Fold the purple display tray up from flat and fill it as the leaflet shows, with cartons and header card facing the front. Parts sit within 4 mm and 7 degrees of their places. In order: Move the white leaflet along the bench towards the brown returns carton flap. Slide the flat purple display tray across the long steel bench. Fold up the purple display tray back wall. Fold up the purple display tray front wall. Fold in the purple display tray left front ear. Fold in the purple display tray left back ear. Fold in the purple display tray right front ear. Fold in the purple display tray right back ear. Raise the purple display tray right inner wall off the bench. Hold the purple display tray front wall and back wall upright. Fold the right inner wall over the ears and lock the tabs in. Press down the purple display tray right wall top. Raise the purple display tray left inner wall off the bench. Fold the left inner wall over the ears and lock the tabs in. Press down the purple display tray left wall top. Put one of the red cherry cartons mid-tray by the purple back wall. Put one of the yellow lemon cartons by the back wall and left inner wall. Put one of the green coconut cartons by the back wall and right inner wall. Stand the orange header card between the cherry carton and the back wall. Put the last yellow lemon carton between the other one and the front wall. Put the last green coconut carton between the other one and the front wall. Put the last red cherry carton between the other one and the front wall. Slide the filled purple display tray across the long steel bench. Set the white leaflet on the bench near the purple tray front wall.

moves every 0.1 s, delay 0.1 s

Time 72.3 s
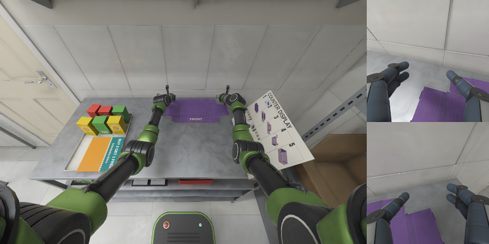C551 R581665448533550580594482472074t500454646i512545647m488545647e566627312 L465665447465550579594518530074t500546645i512455646m488455646e456628311 E500550

R500525499e500526503 L499525498e500526502
R500521498e500526502 L499521498e500526502
R499514498e500520502 L499515499e500520502
R499508498
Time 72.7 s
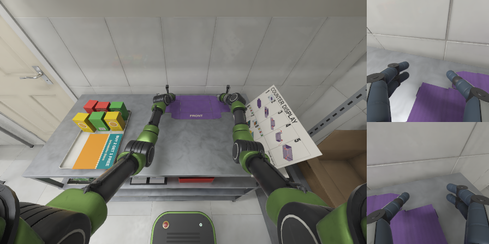C551 R581664448533550580594482472074t500454646i512545647m488545647e566627313 L465664447465550579594518530074t500546645i512455646m488455646e456628311 E500550

hold
hold
L500500498
hold
hold
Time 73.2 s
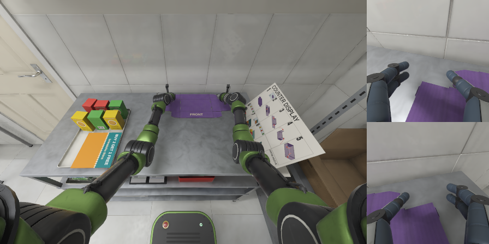C551 R581664448533550580594482472074t500454646i512545647m488545647e566628312 L465663447465550579594518530074t500546645i512455646m488455646e456629312 E500550

R497507502 L499510501
R495515504 L499519503
R494521504 L499524503
R495521501 L499523501
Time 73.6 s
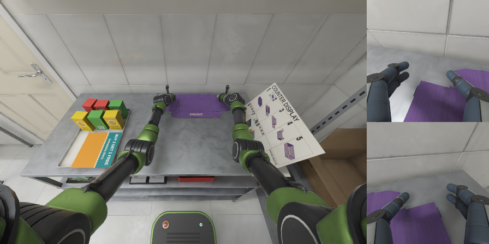C551 R580667449533550580594482472074t500454646i512545647m488545647e566627314 L465666448465550579594518530074t500546645i512455646m488455646e456628312 E500550

R498514499 L499515498
hold
hold
R499504498t500499500
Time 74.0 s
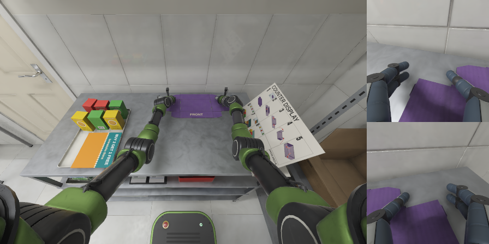C551 R579670450533549580594483471074t500454646i512545647m488545647e566626315 L465670449465549580594518530074t500546645i512455646m488455646e456626314 E500550

L500505498
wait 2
Rt500498500 Lt500502500
R499503496 L501504496t500502501
R498501493 L503502493
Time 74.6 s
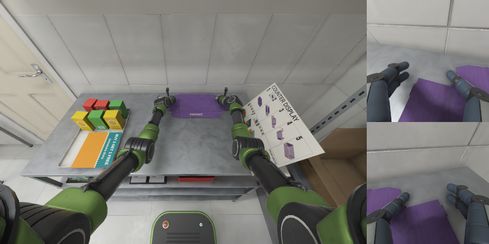C551 R579670450533549580594483471073t500454645i512545647m488545647e566626316 L465670449465549580594517530074t500546645i512455646m488455646e456626314 E500550

R495500485498500499500 L503502485498500501500
R491500475496500499500t500498500 L500501474496500501500
R487500461494499499500t500498500 L494501460493500501500t500503500
R484499447491500499500 L487501447491501501500
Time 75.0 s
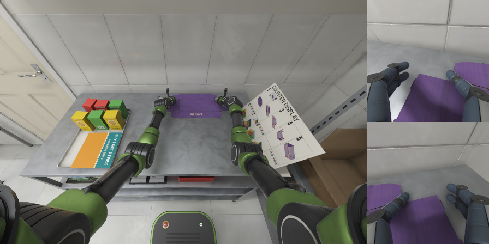C551 R578670446533551580594483472074t500454645i512545647m488545647e565630311 L465670444465550579594518530074t500546646i512455646m488455646e456630310 E500550

R481499436489500499500t500497500 L483500437489501500500
R479499431489500499500 L480500431488500500500t500502499
R480500429488500499500t500497500 L479501430488500501500
R480500429488500499500 L478501430488500501500
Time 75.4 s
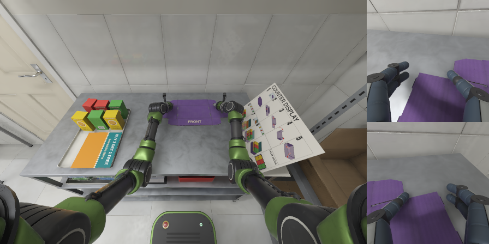C551 R572669427533558574594479474075t500453645i512545647m488545647e562643298 L461669426466558574594520527076t500548646i512455646m488455646e453643297 E500550

R480500429488501499500 L479501430488500501500
R480500429488501499500 L479501430487500501500
R480500429488501499500 L479501430487500501500
R480501430487500500500 L478501430487500501500t500500501
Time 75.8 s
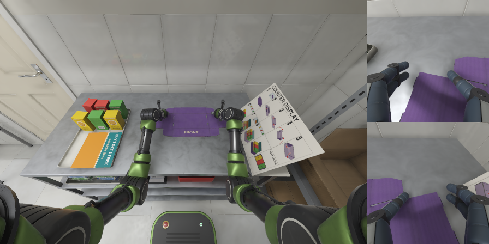C551 R566669406534566567594476476075t500453645i512545647m488545647e559652283 L455669405467566567594523524076t500548645i512455646m488455646e450652282 E500550

R480501430487500500500t500499500 L478501430487500501500t500499500
R480501430487500500500 L479501430487499501500
R481501429487500499500 L479502430487499502500t500499500
R480501429487500499500 L479501430487500502500
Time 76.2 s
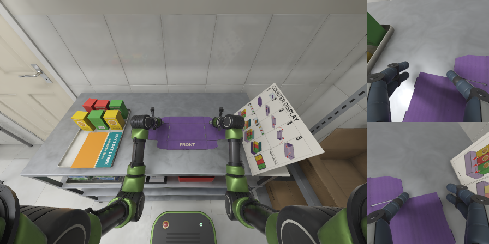C551 R560668384533574559594474479075t500453645i512545647m488545647e557657270 L449669384467574558594525521075t500547645i512455646m488455646e447657270 E500550

R480501429487500499500t500499500 L479501429487500502500
R480501430487500499500 L478502429487500501500
R481501433488500499500 L480502432488500501500
R483501438489500499500 L481502438489500501500t500501501
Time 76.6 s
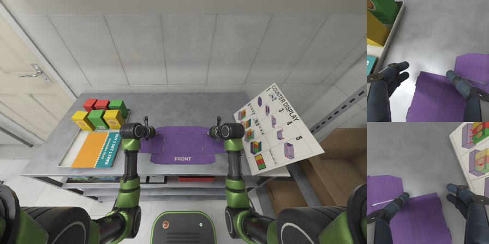C550 R554668363533580549594472483074t500454645i512545647m488545647e556660258 L442668362467580549594528518074t500546645i512455646m488455646e446660258 E500550

R486502447490500499500t500498501 L484502447490500502500
R489502459492500499500 L488502459492500502500
R494499473 L491500473494499502500
R499493487496500499500 L493494487t500502500
